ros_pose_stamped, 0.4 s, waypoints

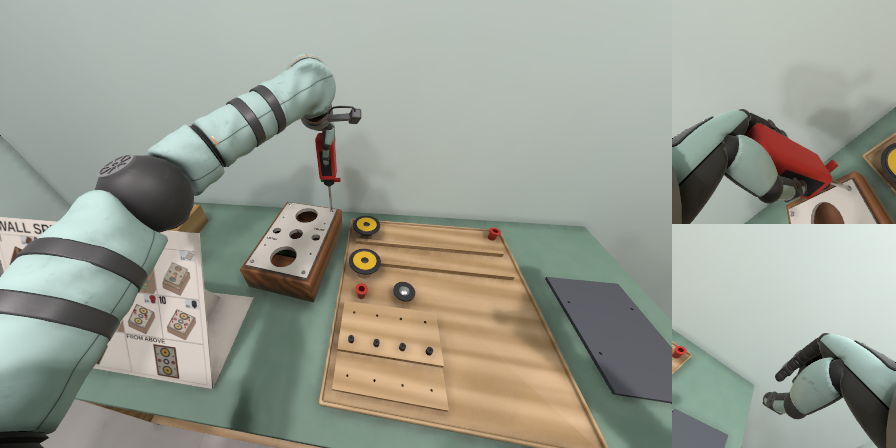R 520 -474 315, 34 -6 -94, 92 -18 34, 9, tips 13 24 104, 13 55 106, 5 37 62. L 741 119 255, 0 -1 -100, -100 -9 0, 36, tips 9 -14 104, 19 -62 105, 5 -63 105. Base. Head 9 29. Camera 209 12 521, 73 13 -67, 15 -99 -4
right_pose: {position: {x: 0.5201, y: -0.4741, z: 0.3153}, orientation: {x: 0.761, y: 0.625, z: 0.112, w: 0.133}}
right_gripper: {position: 0.0091}
right_thumb: {thumb_x: 0.0126, thumb_y: 0.0241, thumb_z: 0.1043}
right_index: {index_x: 0.0130, index_y: 0.0546, index_z: 0.1059}
right_middle: {middle_x: 0.0053, middle_y: 0.0369, middle_z: 0.0621}
left_pose: {position: {x: 0.7409, y: 0.1193, z: 0.2549}, orientation: {x: 0.738, y: -0.675, z: 0.002, w: 0.002}}
left_gripper: {position: 0.0362}
left_thumb: {thumb_x: 0.0085, thumb_y: -0.0141, thumb_z: 0.1042}
left_index: {index_x: 0.0190, index_y: -0.0624, index_z: 0.1054}
left_middle: {middle_x: 0.0047, middle_y: -0.0633, middle_z: 0.1051}
base: {forward: 0.0000, left: 0.0000, turn_left: 0.000}
head: {pan: 0.152, tilt: 0.500}

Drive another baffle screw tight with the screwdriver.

right_pose: {position: {x: 0.5192, y: -0.4744, z: 0.3153}, orientation: {x: 0.761, y: 0.625, z: 0.111, w: 0.134}}
right_gripper: {position: 0.0094}
right_thumb: {thumb_x: 0.0122, thumb_y: 0.0234, thumb_z: 0.1046}
right_index: {index_x: 0.0129, index_y: 0.0548, index_z: 0.1059}
right_middle: {middle_x: 0.0053, middle_y: 0.0369, middle_z: 0.0622}
left_pose: {position: {x: 0.7410, y: 0.1306, z: 0.2760}, orientation: {x: 0.735, y: -0.678, z: 0.000, w: 0.000}}
left_gripper: {position: 0.0208}
left_thumb: {thumb_x: 0.0115, thumb_y: -0.0411, thumb_z: 0.0972}
left_index: {index_x: 0.0189, index_y: -0.0476, index_z: 0.1022}
left_middle: {middle_x: 0.0048, middle_y: -0.0508, middle_z: 0.1010}
base: {forward: 0.0000, left: -0.0002, turn_left: 0.000}
